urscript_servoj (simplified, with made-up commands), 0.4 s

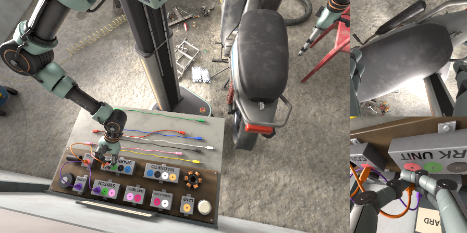R joints -50 43 102 -9 -67 17, 129 -591 70, -2 -66 -75, 95 23 -23, 0, tips 0 -6 143, 12 -3 142, -12 13 148. L joints 19 16 94 16 -112 91, 502 324 221, 0 0 -100, 0 -100 0, 126, tips 0 75 145, 12 -74 147, -12 -74 147. Torso joints 917. Base. Camera 501 -447 844, -32 24 -91, 76 64 -10
right: servoj([-0.8734, 0.7509, 1.7724, -0.1627, -1.1713, 0.2924])
right: rq_move(255)
right: set_thumb([0.000, -0.006, 0.143])
right: set_index([0.012, -0.003, 0.142])
right: set_middle([-0.012, 0.013, 0.148])
left: servoj([0.3272, 0.2713, 1.6319, 0.2784, -1.9579, 1.5886])
left: rq_move(0)
left: set_thumb([0.000, 0.075, 0.145])
left: set_index([0.012, -0.074, 0.147])
left: set_middle([-0.012, -0.074, 0.147])
set_torso([0.917])
set_base([0.000, 0.000, 0.0000])

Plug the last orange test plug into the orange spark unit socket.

right: servoj([-0.8723, 0.7507, 1.7710, -0.1610, -1.1705, 0.2907])
right: set_thumb([0.000, 0.011, 0.134])
right: set_index([0.012, -0.009, 0.139])
right: set_middle([-0.012, -0.012, 0.136])
left: servoj([0.3274, 0.2706, 1.6314, 0.2773, -1.9576, 1.5883])
set_base([0.000, 0.000, 0.0002])
